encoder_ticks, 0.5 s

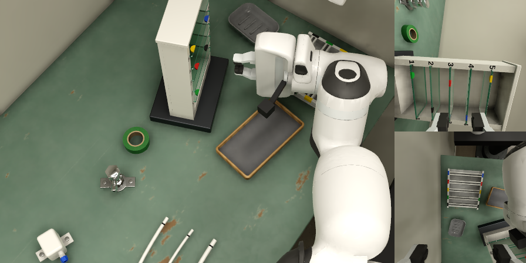R joints -12 -30 -2 133 -1 77 -13, 440 -457 326, 0 0 -100, 0 100 0, 80. L joints 61 47 5 70 -91 87 30, 562 -240 218, 92 37 -7, 5 7 100, 28. Camera 275 304 1170, 26 -35 -90, -84 -54 -4
1917,1703,2022,3563,2034,2926,1898,80,2747,2586,2110,2848,1012,3041,2389,28

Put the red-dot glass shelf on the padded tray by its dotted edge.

1917,1702,2022,3563,2035,2926,1898,80,2742,2702,2081,2719,954,2993,2351,28
